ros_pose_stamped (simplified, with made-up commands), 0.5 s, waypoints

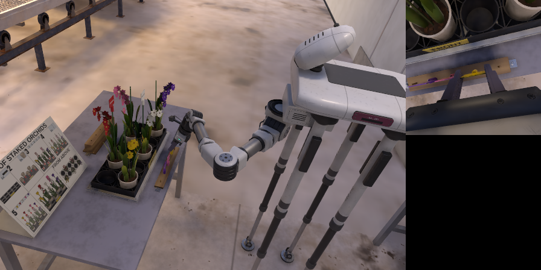R 710 -1 86, 42 0 -91, 0 -100 0, 43. Base. Camera 448 1187 1107, 8 -79 -61, -97 -19 13
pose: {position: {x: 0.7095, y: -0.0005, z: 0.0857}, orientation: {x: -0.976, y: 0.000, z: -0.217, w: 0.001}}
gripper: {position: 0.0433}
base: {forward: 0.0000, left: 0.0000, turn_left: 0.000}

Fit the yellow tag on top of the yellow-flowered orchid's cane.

pose: {position: {x: 0.7093, y: 0.0377, z: 0.2213}, orientation: {x: -0.976, y: 0.000, z: -0.216, w: 0.001}}
gripper: {position: 0.0374}
base: {forward: 0.0001, left: -0.0001, turn_left: 0.000}
